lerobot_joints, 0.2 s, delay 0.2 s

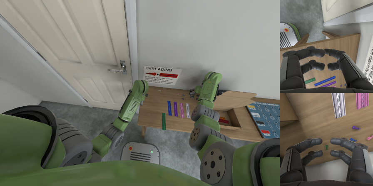R joints 24 36 13 48 140 119 43, 592 -421 30, 0 0 -100, 30 96 0, 18, tips 18 -17 131, 18 17 130, -18 17 131, -18 -17 131. L joints -23 -13 46 82 129 127 -33, 493 48 76, 26 0 -97, 95 -16 26, 0, tips 0 -1 146, 18 -11 108, -18 -11 109, -18 12 109. Torso joints 717. Base. Camera 104 8 751, 54 7 -84, 13 -99 0
{"right_j1.pos": 23.6, "right_j2.pos": 35.8, "right_j3.pos": 13.3, "right_j4.pos": 47.6, "right_j5.pos": 139.7, "right_j6.pos": 118.9, "right_j7.pos": 43.3, "right_grip.pos": 14, "right_thumb_x.pos": 18.4, "right_thumb_y.pos": -16.8, "right_thumb_z.pos": 130.7, "right_index_x.pos": 18.4, "right_index_y.pos": 17.1, "right_index_z.pos": 130.4, "right_middle_x.pos": -18.4, "right_middle_y.pos": 17.1, "right_middle_z.pos": 130.5, "right_ring_x.pos": -18.4, "right_ring_y.pos": -17.0, "right_ring_z.pos": 130.5, "left_j1.pos": -23.4, "left_j2.pos": -12.8, "left_j3.pos": 46.2, "left_j4.pos": 82.5, "left_j5.pos": 128.6, "left_j6.pos": 127.4, "left_j7.pos": -33.2, "left_grip.pos": 0, "left_thumb_x.pos": 0.5, "left_thumb_y.pos": -0.6, "left_thumb_z.pos": 146.4, "left_index_x.pos": 18.4, "left_index_y.pos": -11.0, "left_index_z.pos": 108.2, "left_middle_x.pos": -18.4, "left_middle_y.pos": -11.5, "left_middle_z.pos": 108.6, "left_ring_x.pos": -18.4, "left_ring_y.pos": 11.5, "left_ring_z.pos": 108.7, "t1.pos": 717.0, "forward.pos": 0.0, "left.pos": 0.0, "turn_left.pos": 0.0}

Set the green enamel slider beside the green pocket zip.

{"right_j1.pos": 23.5, "right_j2.pos": 38.7, "right_j3.pos": 8.9, "right_j4.pos": 44.8, "right_j5.pos": 143.5, "right_j6.pos": 112.4, "right_j7.pos": 50.0, "right_grip.pos": 14, "right_thumb_x.pos": 18.4, "right_thumb_y.pos": -16.9, "right_thumb_z.pos": 130.8, "right_index_x.pos": 18.4, "right_index_y.pos": 17.2, "right_index_z.pos": 130.3, "right_middle_x.pos": -18.4, "right_middle_y.pos": 17.2, "right_middle_z.pos": 130.4, "right_ring_x.pos": -18.4, "right_ring_y.pos": -17.1, "right_ring_z.pos": 130.4, "left_j1.pos": -23.4, "left_j2.pos": -12.8, "left_j3.pos": 46.2, "left_j4.pos": 82.5, "left_j5.pos": 128.6, "left_j6.pos": 127.4, "left_j7.pos": -33.2, "left_grip.pos": 0, "left_thumb_x.pos": 0.4, "left_thumb_y.pos": -0.6, "left_thumb_z.pos": 146.3, "left_index_x.pos": 18.4, "left_index_y.pos": -10.9, "left_index_z.pos": 108.1, "left_middle_x.pos": -18.4, "left_middle_y.pos": -11.5, "left_middle_z.pos": 108.9, "left_ring_x.pos": -18.4, "left_ring_y.pos": 11.5, "left_ring_z.pos": 108.9, "t1.pos": 717.0, "forward.pos": 0.0, "left.pos": 0.0, "turn_left.pos": 0.0}
